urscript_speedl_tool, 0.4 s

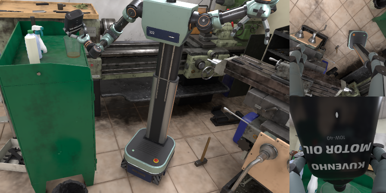R -444 438 1478, -70 -53 48, 66 -22 72, 110, tips 0 -64 145, 12 63 147, -12 63 147. L 512 259 980, 0 100 0, -90 0 44, 126, tips 0 75 145, 12 -74 147, -12 -74 147. Camera 1776, 5 54 84, 100 -10 0

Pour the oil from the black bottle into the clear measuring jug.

speedl(in_tool([0.000, 0.000, 0.000, 0.00, 0.00, 0.00]), a=5) # right
rq_move(63) # right
set_thumb([0.000, 0.000, 0.000]) # right
set_index([0.000, 0.000, 0.000]) # right
set_middle([0.000, 0.000, 0.000]) # right
speedl(in_tool([0.000, 0.000, 0.000, 0.00, 0.00, 0.00]), a=5) # left
rq_move(0) # left
set_thumb([0.000, 0.000, 0.000]) # left
set_index([0.000, 0.000, 0.000]) # left
set_middle([0.000, 0.000, 0.000]) # left
